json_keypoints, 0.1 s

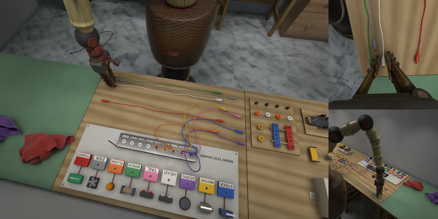R 406 -295 20, 0 0 -100, 100 -1 0, 20. Base. Camera 817 70 680, -41 -9 -91, -18 98 -1
{"arm": {"points": [406.3, -295.0, 140.0, 386.3, -294.9, 20.0, 426.1, -295.3, 20.0]}, "base": [0.0, 0.0, 0.000]}

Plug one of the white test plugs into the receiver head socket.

{"arm": {"points": [406.8, -295.2, 138.2, 396.5, -295.1, 18.2, 416.5, -295.3, 18.1]}, "base": [0.1, -0.1, 0.000]}
